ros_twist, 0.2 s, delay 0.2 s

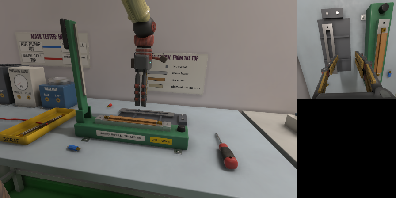R 611 -318 105, 0 1 -100, -97 23 1, 62. Base. Camera -34 -313 296, 96 -4 -29, -4 -100 3

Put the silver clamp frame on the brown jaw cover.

twist: {linear: {x: 0.121, y: -0.035, z: -0.092}, angular: {x: 0.00, y: 0.00, z: 0.00}}
gripper: {position: 0.062}
cmd_vel: {linear: {x: 0.000, y: 0.000}, angular: {z: 0.00}}
